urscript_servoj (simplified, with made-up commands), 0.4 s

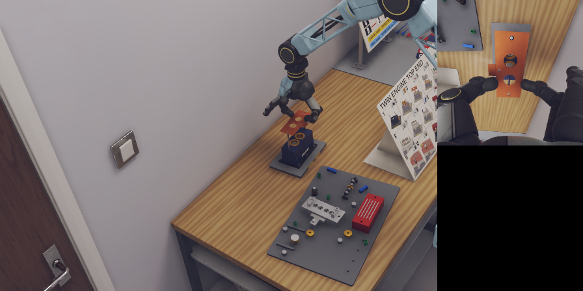R joints 9 45 7 88 -6 47 -8, 806 -60 164, 0 1 -100, 99 12 0, 42, tips 0 -35 159, 30 115 165, 0 30 161, -30 115 165. Torso joints 556. Camera -174 1180 1424, 58 -50 -65, -73 -66 -14
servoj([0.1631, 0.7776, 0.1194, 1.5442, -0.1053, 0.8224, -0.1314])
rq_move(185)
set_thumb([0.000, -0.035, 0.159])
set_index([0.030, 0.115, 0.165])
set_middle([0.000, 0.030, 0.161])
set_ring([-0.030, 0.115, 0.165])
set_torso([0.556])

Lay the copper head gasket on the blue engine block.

servoj([0.1623, 0.7909, 0.1179, 1.5445, -0.1062, 0.8086, -0.1312])
rq_move(210)
set_thumb([0.000, -0.031, 0.157])
set_index([0.030, 0.114, 0.165])
set_middle([0.000, 0.022, 0.158])
